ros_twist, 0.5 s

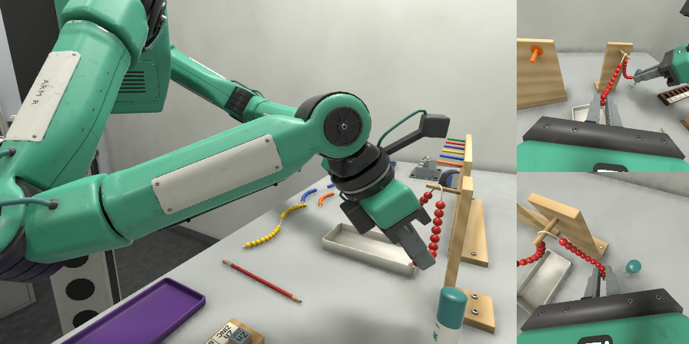R 404 -603 108, 56 -19 -80, -32 -95 0, 11. L 485 -452 136, 18 -89 -43, -98 -20 0, 11. Camera 100 -850 313, 32 91 -27, 94 -33 -1

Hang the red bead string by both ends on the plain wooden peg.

right_twist: {linear: {x: 0.022, y: 0.012, z: -0.050}, angular: {x: 0.00, y: -0.01, z: -0.02}}
right_gripper: {position: 0.000}
left_twist: {linear: {x: -0.013, y: -0.005, z: -0.023}, angular: {x: -0.06, y: -0.02, z: -0.04}}
left_gripper: {position: 0.000}
